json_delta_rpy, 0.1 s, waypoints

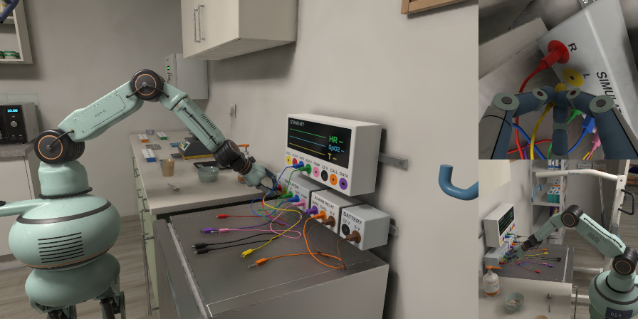R -234 -729 85, 0 -76 -65, -86 -33 39, 4, tips 0 -13 146, 3 1 142, -10 9 146. Base. Camera -1205 -197 483, 90 -36 -24, -37 -93 0

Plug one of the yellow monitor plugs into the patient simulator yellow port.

{"arm": {"position": {"x": 0.5, "y": 0.9, "z": -0.7}, "rotation": {"roll": 0.7, "pitch": 0.5, "yaw": 0.0}, "grip": 0.00, "thumb": {"thumb_x": 0.0, "thumb_y": 4.7, "thumb_z": -1.9}, "index": {"index_x": 0.2, "index_y": 1.1, "index_z": 1.0}, "middle": {"middle_x": 5.6, "middle_y": -6.5, "middle_z": -3.2}}, "base": {"forward": -0.7, "left": 0.0, "turn_left": 0.0}}
